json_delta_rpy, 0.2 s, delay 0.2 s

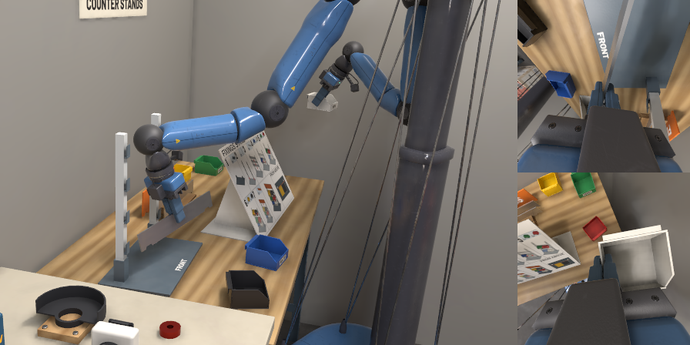R 422 -216 336, 47 15 -87, 29 -96 -1, 7. L 262 583 135, -11 -34 -94, 98 14 -17, 8. Base. Camera -751 1467 695, 62 -73 -30, -74 -66 8

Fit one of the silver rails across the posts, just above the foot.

{"right": {"grip": 0.00}, "left": {"position": {"x": 17.9, "y": 18.0, "z": 5.5}, "rotation": {"roll": 3.4, "pitch": -2.8, "yaw": 7.2}, "grip": 0.01}}
